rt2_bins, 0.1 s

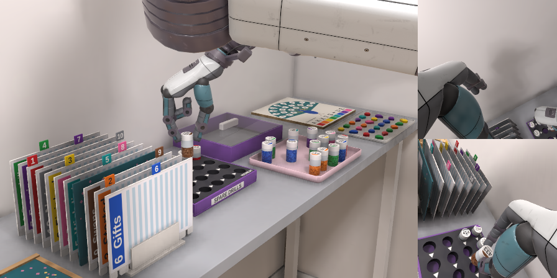R 857 -48 928, 0 -1 -100, 78 62 -1, 10, tips 21 36 153, 24 76 155, 9 55 78. L 831 66 1325, 0 0 -100, -100 0 0, 119, tips 22 14 152, 30 -130 154, 6 -130 154. Camera 145 890 1325, 54 -78 -33, -82 -57 0

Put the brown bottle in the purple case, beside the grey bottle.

0 131 135 119 128 127 130 255 128 128 128 128 128 128 128 128 128 128 128 128 128 128 128 0 128 128 128 128 128 128 128 128 128
